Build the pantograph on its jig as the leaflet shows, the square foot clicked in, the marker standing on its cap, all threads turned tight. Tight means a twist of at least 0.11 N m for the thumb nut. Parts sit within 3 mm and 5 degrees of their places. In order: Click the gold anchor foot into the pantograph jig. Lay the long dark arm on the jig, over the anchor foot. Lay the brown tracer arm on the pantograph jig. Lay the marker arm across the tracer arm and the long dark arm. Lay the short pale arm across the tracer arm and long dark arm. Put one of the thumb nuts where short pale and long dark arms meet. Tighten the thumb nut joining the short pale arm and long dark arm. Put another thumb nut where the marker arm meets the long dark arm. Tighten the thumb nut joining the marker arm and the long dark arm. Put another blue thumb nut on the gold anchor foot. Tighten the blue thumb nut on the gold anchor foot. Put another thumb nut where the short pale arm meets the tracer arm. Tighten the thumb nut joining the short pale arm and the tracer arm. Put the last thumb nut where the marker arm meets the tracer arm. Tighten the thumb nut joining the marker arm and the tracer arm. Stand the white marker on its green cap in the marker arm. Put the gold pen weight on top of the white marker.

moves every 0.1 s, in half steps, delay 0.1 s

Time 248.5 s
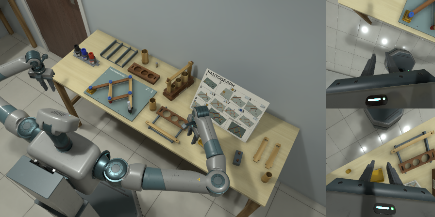C556 R544849425494600500464498593046e553791338 L326836507499600500599501490036e252789472

R641498386
R638504387
R630530393
R616562402
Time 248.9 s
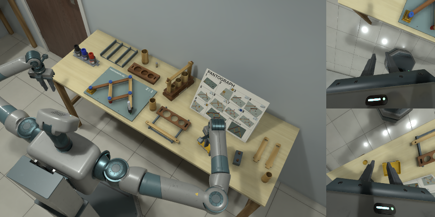C556 R566849407499600500463499593046e549792322 L327836507499600500599501490036e252789472

R587602427
R555632452
R527634475
R509614489
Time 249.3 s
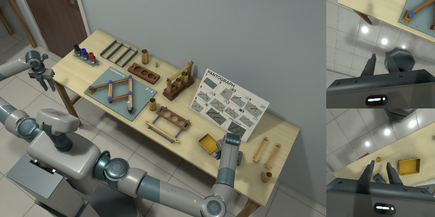C556 R580865395499600500463500593046e548793317 L327836507499600500599501490036e252789472

R501574496
hold
hold
hold
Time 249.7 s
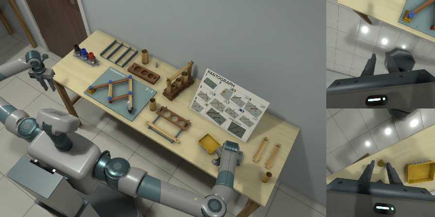C556 R580877395499600500463500593046e548794318 L327836507499600500599501490036e252789472

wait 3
R497498500
hold
R499498502
hold
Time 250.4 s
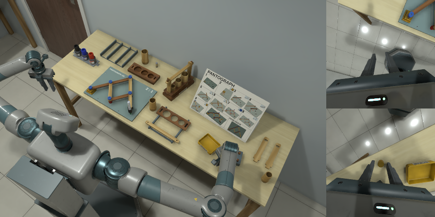C556 R580878395500600500463500593046e548794318 L327836507499600500599501490036e252789472

hold
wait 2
R500506500
R502514501501500498500
R502520501
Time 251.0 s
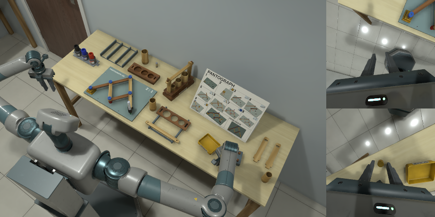C556 R580878395500600500463500593046e548794318 L327836507499600500599501490036e252789472

R500522500
R500518500
R498512499
hold
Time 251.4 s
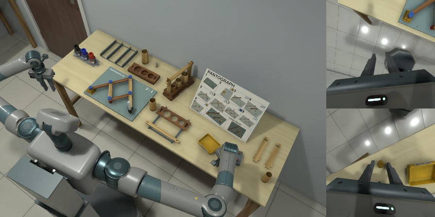C556 R581882395500600500463500593046e548795319 L327836507499600500599501490036e252789472

hold
hold
R498498499500500500460
R500498500500500500460
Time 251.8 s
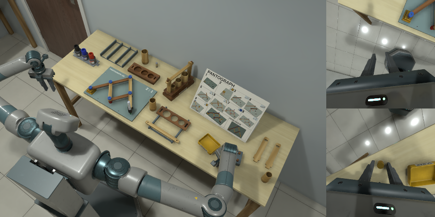C556 R581882395500600500463500593041e548795319 L327836507499600500599501490036e252789472

R500498500500500500475
hold
hold
hold
R498462499
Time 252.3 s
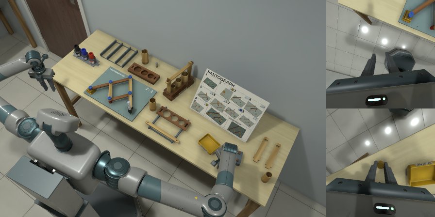C556 R581882395500600500463500593025e548795319 L327836507499600500599501490036e252789472

R498424499
R494378500
R485352505
R461348524
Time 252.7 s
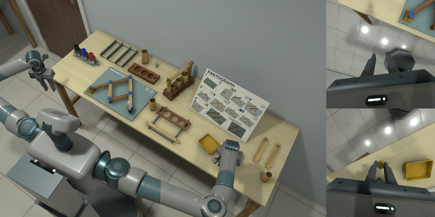C556 R580868396500600501463500593025e547793317 L327836507499600500599501490036e252789472

R432362545
R401396568
R378430582e521490561 Le502502501
R365458592e523492578
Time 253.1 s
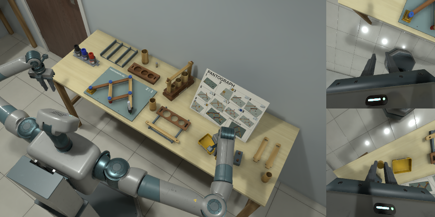C556 R568849405501600500463500593025e549792322 L327836507499600500599501490036e252789472

R358472597e523488589
R355478597e523490602 Le501498498
R355480597e522490615
R354480598e519486628
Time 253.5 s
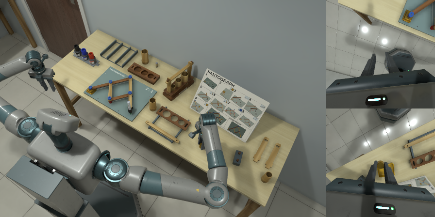C556 R546845420501600500463500593025e553790337 L327836507499600500599501490036e252789472

R354482598e515488635
R354480598e508484647
R355482597e500484653
R355480597e489480662
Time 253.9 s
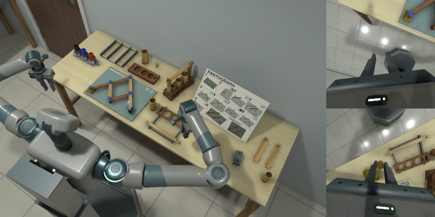C556 R523842437501600500463500593025e555788359 L327836507499600500599501490036e252789472

R357480598e479478665
R357480598 Le503498500
R357480598
R357480598
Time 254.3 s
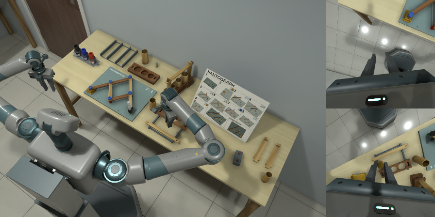C556 R501840453501600500463500593025e551784386 L326836507499600500599501490036e252789472

R355480597
R355480597
R357480595
R358482597
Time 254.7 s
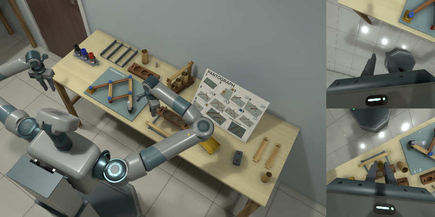C556 R478837469500600500463501593025e540780412 L326836507499600500599501490036e252789471

R358482597
R358482597
R365484592
R388496575
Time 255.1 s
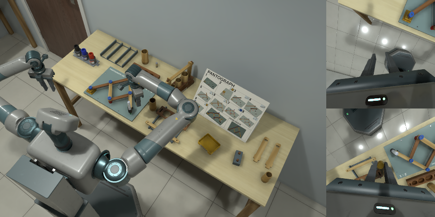C556 R456834484500600499463501593025e522778433 L326836507499600500599501490036e252789471

R419508554
R455512530
R481508513
hold
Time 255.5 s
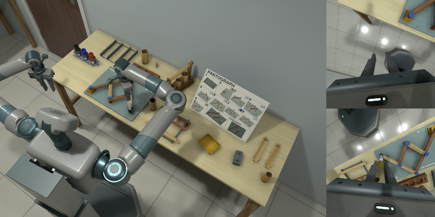C556 R445836492500600500463500593025e513778441 L326836507499600500599501490036e252789472

R498500499
hold
hold
hold
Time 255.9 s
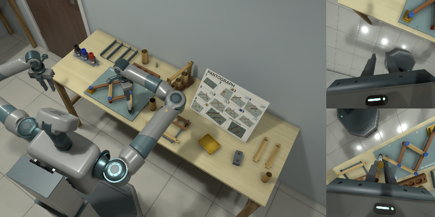C556 R445836492500600500463500593025e513778442 L326836507499600500599501490036e252789471

hold
R504498495
hold
hold
hold
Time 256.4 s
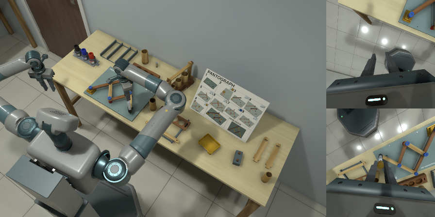C556 R445836492500600500463500593025e513778441 L326836507499600500599501490036e252789471

hold
R503510497
R501522498
R501536498
R501540498
R503538497
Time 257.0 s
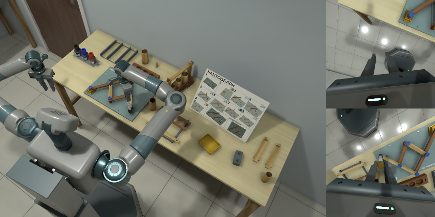C556 R446840492500600500463500593025e514781442 L326836507499600500599501490036e252789472

R503532497
R500526497
R500520497
R500516497
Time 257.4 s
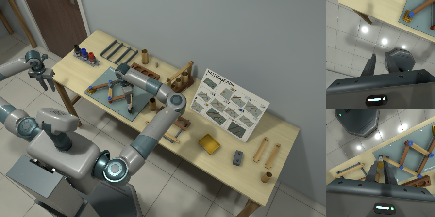C556 R446845492500600500463500593025e514784442 L326836507499600500599501490036e252789472

R501514498
R501512498
R501508498
R501504496
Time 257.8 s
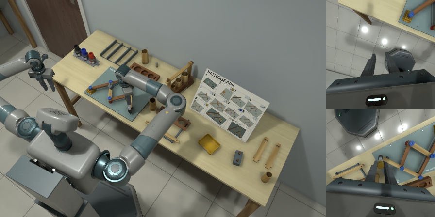C556 R446848492500600500463500593025e514785442 L326836507499600500599501490036e252789471

hold
R501500496
hold
hold
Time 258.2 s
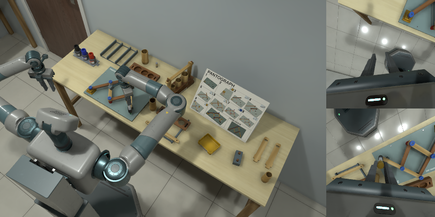C556 R446848492500600500463500593025e514786442 L326836507499600500599501490036e252789471

hold
R500500497500500500521
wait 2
R501498498
R503492497
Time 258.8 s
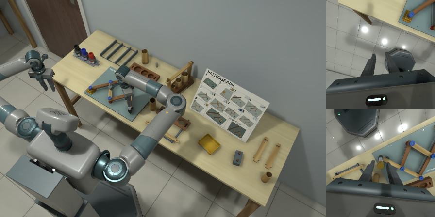C556 R446848492500600500463500593046e514786442 L326836507499600500599501490036e252789472

R509468489e507476492
R522442477
R553436445
R586444413
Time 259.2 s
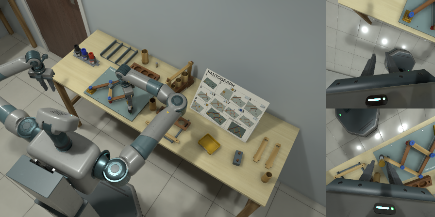C556 R448842489500600500463500593046e517781439 L326837507500600500599501490036e252789472

R611460387
R623466376
R626472373
R624472375
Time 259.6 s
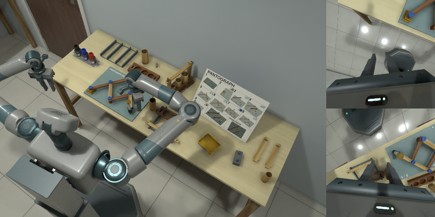C556 R466836472500600501463499593046e534779420 L327836507500600500599501490036e252789472

R623472373
R620474377
R606476390e563496356
R584482412e545500383
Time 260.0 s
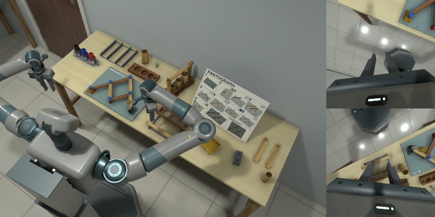C556 R485832453500600501463499593046e547779396 L326836507500600500599500490036e252789471

R554488444e527496423
R529494470e513500461
Re502502491
hold
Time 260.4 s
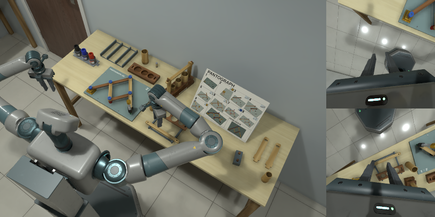C556 R491831446500600501463499593046e550779386 L326836507499600500599501490036e252789471

hold
hold
hold
hold
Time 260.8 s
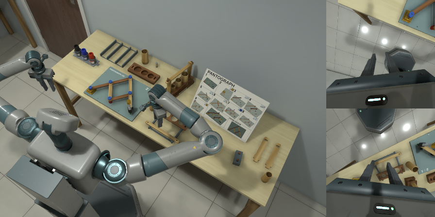C556 R492831446500600500463500593046e550779387 L326836507499600500599501490036e252789471

hold
hold
hold
hold
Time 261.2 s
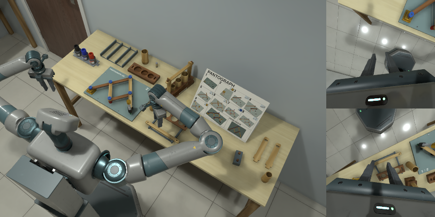C556 R491831446500600500463500593046e550779387 L326836507499600500599501490036e252789471

done
